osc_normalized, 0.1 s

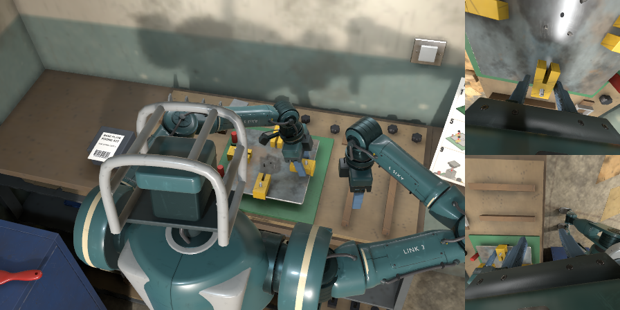R 365 -266 222, 0 0 -100, -97 -25 0, 64. L 539 -103 74, 1 -26 -97, 100 0 1, 48. Base. Camera -429 -300 1280, 60 26 -76, 30 -95 -9

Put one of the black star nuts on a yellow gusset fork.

[0.000, 0.000, 0.000, 0.000, 0.000, 0.000, -0.17, -0.001, 0.004, 0.057, 0.000, 0.000, 0.000, 0.13, 0.000, 0.000, 0.000]
